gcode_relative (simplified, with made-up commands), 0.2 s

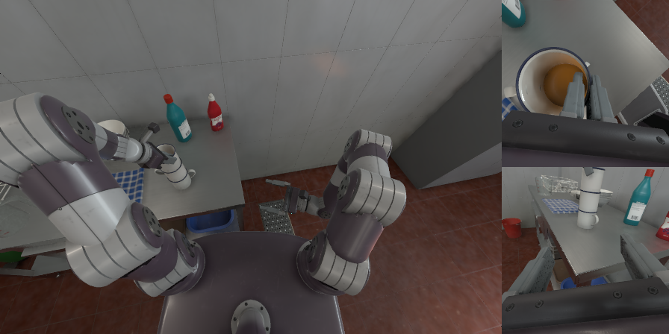R 311 -59 132, 27 96 -7, 92 -24 32, 94. L 415 305 225, 45 -26 -85, -64 -76 -11, 11. Head 0 56. Camera 10 2 772, 56 0 -83, 0 -100 0

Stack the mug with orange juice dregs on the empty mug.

T1 G91 G1 X-0.5 Y-0.3 Z0.1
T2 G91 G1 X-0.2 Y0.0 Z-0.3 A0.0 B0.0 C0.0 S0.4
